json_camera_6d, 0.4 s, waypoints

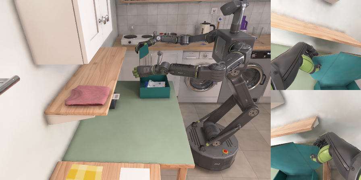R 41 -344 1608, -30 87 -39, -95 -27 15, 32, tips 15 23 124, 21 70 125, 4 70 125, -12 70 121, -28 72 109. L 26 -133 1269, -28 9 96, 96 1 28, 32, tips 15 -23 124, 21 -70 125, 4 -70 125, -12 -71 122, -28 -72 109. Base. Camera 1625, -3 -86 -51
{"right": {"position": [0.041, -0.344, 1.608], "rotation": [-0.030, -0.417, -0.908, -0.952, -0.265, 0.153], "gripper": 0.032, "thumb": [0.015, 0.023, 0.124], "index": [0.021, 0.070, 0.125], "middle": [0.004, 0.070, 0.125], "ring": [-0.012, 0.070, 0.121], "little": [-0.028, 0.072, 0.109]}, "left": {"position": [0.026, -0.133, 1.269], "rotation": [-0.019, -0.996, 0.083, 0.959, 0.006, 0.284], "gripper": 0.032, "thumb": [0.015, -0.023, 0.124], "index": [0.021, -0.070, 0.125], "middle": [0.004, -0.070, 0.125], "ring": [-0.012, -0.071, 0.122], "little": [-0.028, -0.072, 0.109]}, "base": [0.000, 0.000, 0.000]}

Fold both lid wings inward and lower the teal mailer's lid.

{"right": {"position": [0.041, -0.345, 1.609], "rotation": [-0.030, -0.417, -0.908, -0.952, -0.265, 0.153], "gripper": 0.032, "thumb": [0.015, 0.023, 0.124], "index": [0.021, 0.070, 0.125], "middle": [0.004, 0.070, 0.125], "ring": [-0.012, 0.070, 0.121], "little": [-0.027, 0.072, 0.110]}, "left": {"position": [0.026, -0.133, 1.270], "rotation": [-0.019, -0.996, 0.083, 0.959, 0.005, 0.284], "gripper": 0.031, "thumb": [0.015, -0.023, 0.124], "index": [0.021, -0.070, 0.126], "middle": [0.004, -0.070, 0.125], "ring": [-0.013, -0.071, 0.122], "little": [-0.027, -0.072, 0.109]}, "base": [0.000, 0.000, 0.000]}
